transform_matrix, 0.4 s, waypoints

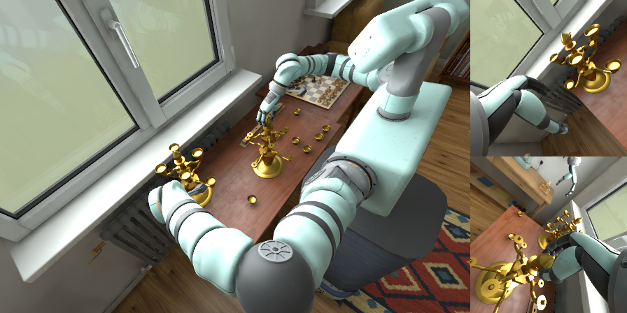R 401 11 298, 0 0 -100, 28 96 0, 24, tips 10 21 104, 20 58 105, 4 57 105. L 415 475 314, 0 -1 -100, -100 0 0, 70, tips 12 2 105, 20 -80 105, 5 -80 105. Base. Camera 37 536 909, 46 -41 -79, -76 -64 -11
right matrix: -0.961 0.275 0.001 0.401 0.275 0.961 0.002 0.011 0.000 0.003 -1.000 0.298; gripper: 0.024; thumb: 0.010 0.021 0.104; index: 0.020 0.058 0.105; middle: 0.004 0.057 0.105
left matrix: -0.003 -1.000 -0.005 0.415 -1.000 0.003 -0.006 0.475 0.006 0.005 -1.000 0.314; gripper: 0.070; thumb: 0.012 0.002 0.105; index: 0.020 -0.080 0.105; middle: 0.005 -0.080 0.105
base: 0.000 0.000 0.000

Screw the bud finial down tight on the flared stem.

right matrix: -0.988 -0.107 0.108 0.400 -0.106 0.994 0.014 0.010 -0.109 0.003 -0.994 0.297; gripper: 0.028; thumb: 0.009 0.019 0.104; index: 0.021 0.061 0.105; middle: 0.004 0.060 0.105
left matrix: -0.011 -1.000 -0.006 0.415 -1.000 0.011 -0.008 0.475 0.009 0.006 -1.000 0.313; gripper: 0.071; thumb: 0.013 0.003 0.105; index: 0.020 -0.081 0.105; middle: 0.005 -0.081 0.105
